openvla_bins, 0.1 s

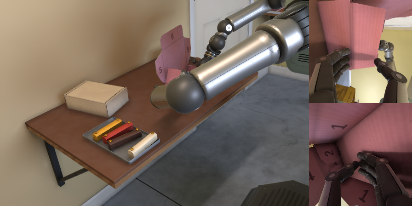R 194 -78 1479, -45 89 5, 64 28 72, 0, tips 0 -13 142, 23 1 146, 0 2 144, -23 0 145. L 143 -81 1330, 52 -28 81, 5 -93 -35, 61, tips 0 44 145, 23 -33 147, 0 -35 147, -23 -35 147. Base. Camera 695, -8 -87 -49

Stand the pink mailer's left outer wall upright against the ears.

128 128 128 128 128 128 15 128 128 128 128 128 128 128 128 128 128 128 128 129 129 129 126 127 130 94 128 126 128 128 131 128 128 126 128 128 126 128 128 128 128
